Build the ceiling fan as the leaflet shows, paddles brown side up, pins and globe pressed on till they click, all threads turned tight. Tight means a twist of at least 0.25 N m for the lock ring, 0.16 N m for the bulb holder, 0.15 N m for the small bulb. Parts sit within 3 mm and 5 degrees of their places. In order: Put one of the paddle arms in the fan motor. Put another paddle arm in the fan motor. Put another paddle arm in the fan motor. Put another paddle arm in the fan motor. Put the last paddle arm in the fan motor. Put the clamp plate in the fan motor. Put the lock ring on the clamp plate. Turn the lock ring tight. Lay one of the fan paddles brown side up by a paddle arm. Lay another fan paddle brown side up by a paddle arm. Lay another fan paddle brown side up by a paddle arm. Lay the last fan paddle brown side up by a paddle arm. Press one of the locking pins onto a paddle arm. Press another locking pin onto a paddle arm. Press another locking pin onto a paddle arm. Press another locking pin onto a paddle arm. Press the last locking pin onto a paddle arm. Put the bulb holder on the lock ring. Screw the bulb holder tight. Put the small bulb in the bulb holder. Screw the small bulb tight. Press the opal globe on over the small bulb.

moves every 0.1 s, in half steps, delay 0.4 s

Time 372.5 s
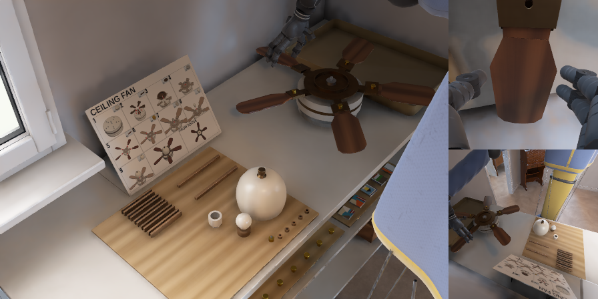C542 R547771685470595505425480437104t500436676i515562678m485562678e614653580

Rt500499500i500498500m500497500
Rt500503500i500494500m500494500
Rt500507500i500493500m500493500
hold
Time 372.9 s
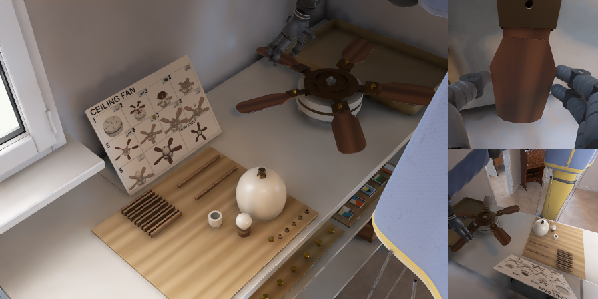C542 R547771685470595505425480437088t500443676i515553678m485553678e614653580

Rt500509500i500491499m500491499
hold
hold
Rm500491500
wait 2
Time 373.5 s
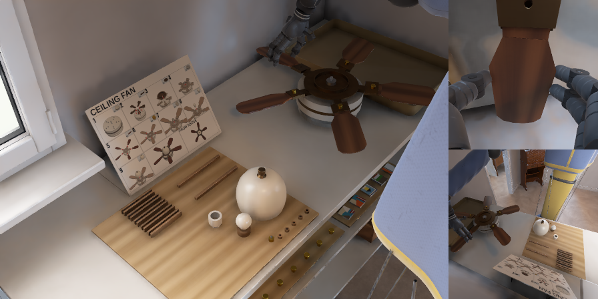C542 R547771685470595505425480437086t500443677i515552678m485551678e614653580

R505496488
R507496485
R509494485
R507494483
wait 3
Rt500507500i500494500m500494500
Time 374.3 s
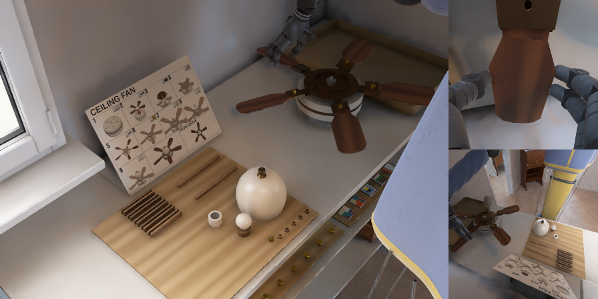C542 R547771685470595505425480437085t500443677i515551678m485551678e617652581

Rt500502500i500498500m500498500
Rt500499500i500501500m500501500
Rt500498500i500502500m500502500
R505496488t500497500i500503500m500503500
Rt500496500i500504500m500504500
Rt500495500i500508500m500509500
